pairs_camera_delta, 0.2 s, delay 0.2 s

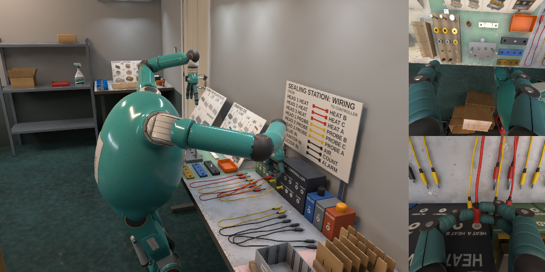R 315 181 1383, 2 94 34, -36 -32 88, 6, tips 0 -12 129, 12 11 130, -12 11 130. L -64 -205 1725, -1 94 34, 31 33 -89, 126, tips 0 75 145, 12 -74 147, -12 -74 147. Base. Camera 733, 1 -94 -34

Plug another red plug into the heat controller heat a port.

R: position x=+12 y=-2 z=+4 rotation rx=+0.1 ry=+0.2 rz=-0.1 grip=-6 thumb thumb_x=+0 thumb_y=+16 thumb_z=-11 index index_x=+0 index_y=-14 index_z=-9 middle middle_x=+0 middle_y=-14 middle_z=-8 | L: position x=+0 y=+0 z=+0 | base forward=+0 left=+0 turn_left=+0.0
